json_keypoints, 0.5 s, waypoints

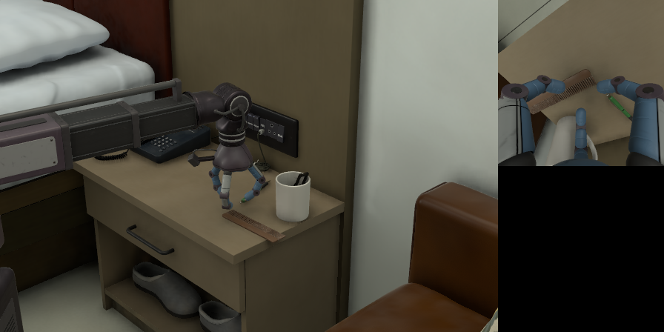R 433 -566 543, 0 0 -100, 97 -23 0, 52, tips 0 -34 134, 29 17 135, -29 17 134. Camera -1244 -699 1431, 90 5 -43, 5 -100 -1
{"arm": {"points": [433.2, -566.3, 663.3, 398.2, -558.2, 543.3, 468.1, -574.6, 543.3], "thumb": [0.0, -33.9, 134.3], "index": [29.5, 17.1, 134.5], "middle": [-29.3, 17.0, 134.5]}}

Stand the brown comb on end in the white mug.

{"arm": {"points": [433.1, -566.4, 618.3, 397.9, -558.3, 498.3, 468.2, -574.7, 498.3], "thumb": [0.0, -34.1, 134.4], "index": [29.7, 17.2, 134.6], "middle": [-29.5, 17.1, 134.6]}}
